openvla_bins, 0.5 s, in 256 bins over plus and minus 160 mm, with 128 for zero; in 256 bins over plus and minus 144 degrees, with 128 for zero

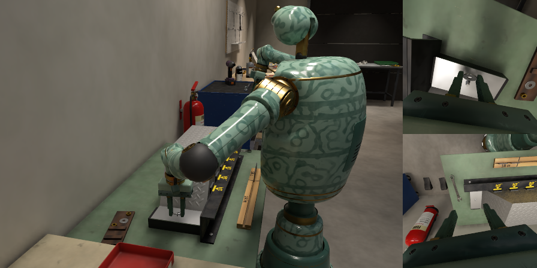R 269 -208 1640, -25 92 31, -7 30 -95, 60. L -85 272 1098, 1 95 31, -99 -4 15, 30. Base. Camera 667, 0 -95 -31

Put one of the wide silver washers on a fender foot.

128 128 128 128 128 128 140 128 139 132 128 128 128 0 128 128 128
